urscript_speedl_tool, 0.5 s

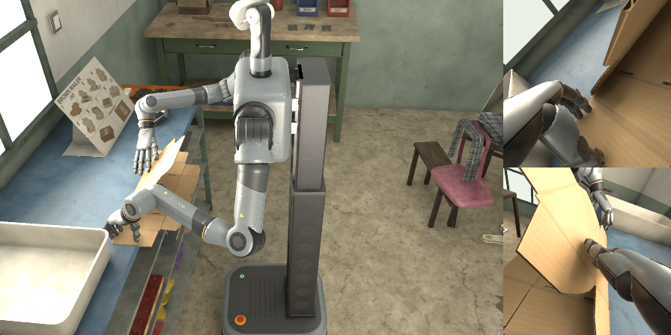R -399 1091 1468, 30 95 -13, -28 -4 -96, 28, tips 62 101 74, 33 138 102, 6 153 101, -22 144 97. L -448 1123 1103, -1 100 0, 89 1 -46, 60, tips 15 -7 123, 27 -84 125, 6 -84 124, -16 -85 121. Base. Camera 1981, -1 61 79, 100 2 0

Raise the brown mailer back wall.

speedl(in_tool([0.007, -0.003, 0.018, 0.06, -0.03, 0.00]), a=5) # right
rq_move(185) # right
set_thumb([-0.007, 0.004, 0.000]) # right
set_index([0.001, 0.002, -0.002]) # right
set_middle([0.000, 0.000, 0.000]) # right
set_ring([0.000, 0.000, 0.000]) # right
speedl(in_tool([0.000, 0.000, 0.000, 0.00, 0.00, 0.00]), a=5) # left
rq_move(135) # left
set_thumb([-0.001, 0.007, 0.000]) # left
set_index([0.000, -0.005, 0.000]) # left
set_middle([0.000, -0.002, -0.001]) # left
set_ring([0.000, 0.000, 0.000]) # left
set_base([0.000, 0.000, 0.000])
